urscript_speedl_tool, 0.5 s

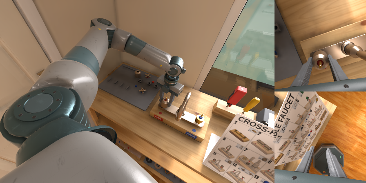R 487 399 -5, 0 100 0, -21 0 -98, 40. L 165 607 458, 1 100 0, 73 -1 -68, 49. Base. Head 47 48. Camera 706, 0 75 67, 100 0 0

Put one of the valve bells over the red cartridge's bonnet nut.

speedl(in_tool([0.000, 0.000, 0.000, 0.00, 0.00, 0.00]), a=5) # right
rq_move(176) # right
speedl(in_tool([-0.002, 0.000, 0.002, 0.00, 0.00, 0.00]), a=5) # left
rq_move(176) # left
set_base([0.000, 0.000, 0.000])
set_head([0.00, 0.00])
